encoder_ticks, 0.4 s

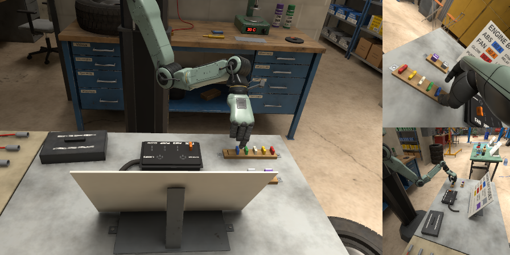R joints -56 24 96 -27 -93 40, 491 458 77, 0 -1 -100, 99 13 0, 25, tips 19 26 148, 19 87 150, 8 53 89, -14 48 79. Torso joints 662. Camera 1318 279 665, -83 0 -56, -5 100 7
1415,2321,3137,1740,990,2505,25,19,26,148,19,87,150,8,53,89,-14,48,79,662

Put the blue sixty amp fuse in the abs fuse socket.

1416,2316,3138,1741,996,2508,25,19,26,148,19,87,150,8,53,89,-13,48,79,662
